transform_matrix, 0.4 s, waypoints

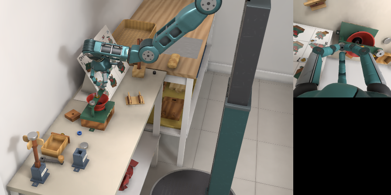R 538 14 176, 0 0 -100, 33 95 0, 14, tips 0 -16 152, 13 7 152, -13 8 152. Base. Camera -30 1494 1229, 18 -79 -58, -97 -25 4
matrix: -0.946 0.325 -0.003 0.538 0.325 0.946 -0.004 0.014 0.002 -0.005 -1.000 0.176; gripper: 0.014; thumb: 0.000 -0.016 0.152; index: 0.013 0.007 0.152; middle: -0.013 0.008 0.152
base: 0.000 0.000 0.000

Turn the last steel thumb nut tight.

matrix: -0.995 -0.095 -0.001 0.540 -0.095 0.995 0.004 0.014 0.000 0.004 -1.000 0.171; gripper: 0.035; thumb: 0.000 -0.026 0.152; index: 0.023 0.013 0.152; middle: -0.022 0.013 0.152
